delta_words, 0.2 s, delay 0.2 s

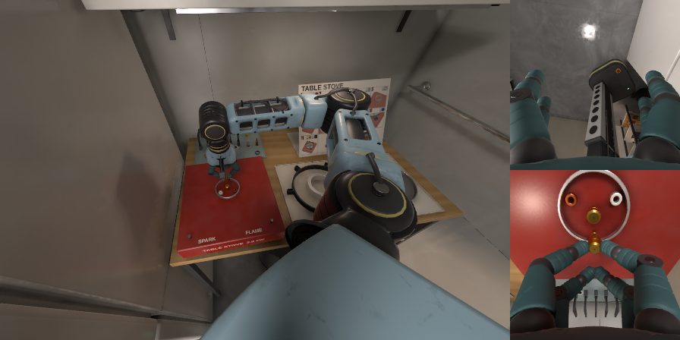R -101 431 393, -3 98 20, -98 0 -18, 10, tips 19 -13 130, 19 13 130, -19 5 130, -19 -6 131. L -376 262 -363, -1 100 -8, -28 8 96, 112, tips 19 66 131, 19 -66 131, -19 -66 131, -19 66 131. Base. Head -50 47. Camera 1395, 0 74 68, 100 0 0

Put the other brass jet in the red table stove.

R down 12 tipnear 1 close 10t500510495i500483492m500482490r500519490 L right 0 tipaway 0 B500500500
